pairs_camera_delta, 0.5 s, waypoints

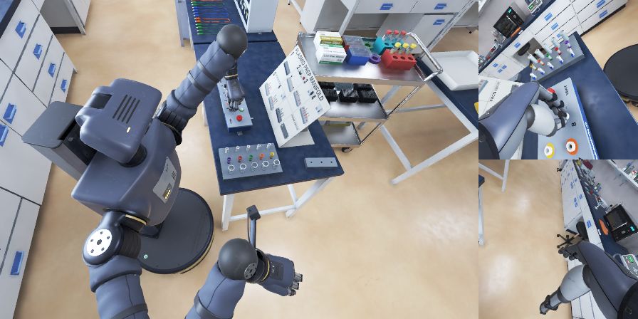R 84 290 571, -9 50 86, 98 20 -1, 96, tips 15 -12 123, 21 106 124, 4 106 125, -13 107 122, -28 104 102. L -38 -258 1061, -9 50 86, -40 -81 43, 7, tips 15 -34 124, 25 -54 126, 7 -57 125, -10 -43 56, -22 -42 51. Base. Camera 1663, 9 -50 -86

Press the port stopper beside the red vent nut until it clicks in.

R: position x=+0 y=+0 z=+0 | L: position x=+1 y=-13 z=-18 grip=+20 thumb thumb_x=+0 thumb_y=+7 thumb_z=+0 index index_x=-1 index_y=-14 index_z=-1 middle middle_x=+0 middle_y=-9 middle_z=+0 ring ring_x=+0 ring_y=+2 ring_z=+4 little little_x=+0 little_y=+2 little_z=+5 | base forward=+0 left=+0 turn_left=+0.0
